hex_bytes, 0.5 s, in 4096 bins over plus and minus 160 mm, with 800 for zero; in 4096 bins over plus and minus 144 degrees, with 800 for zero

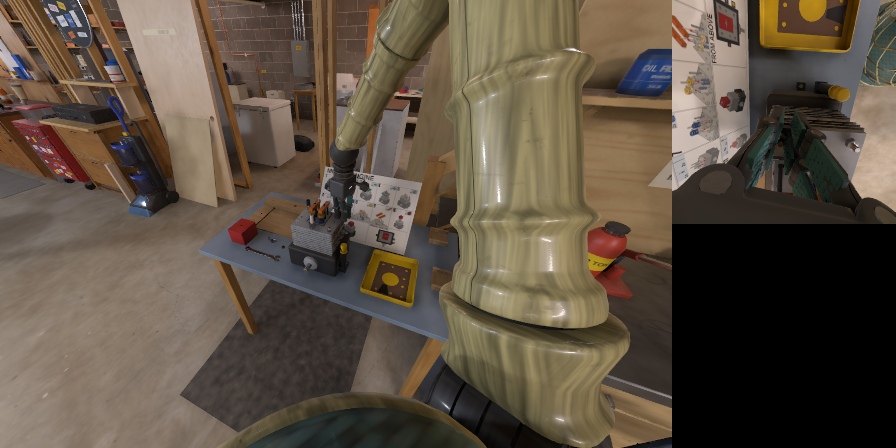R 24 468 658, 0 100 1, -57 1 -82, 12. Base. Head -32 38. Camera 683, 0 62 79, 100 0 0

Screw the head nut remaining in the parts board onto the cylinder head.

80282E8018007FF8D4FA7800800800800800
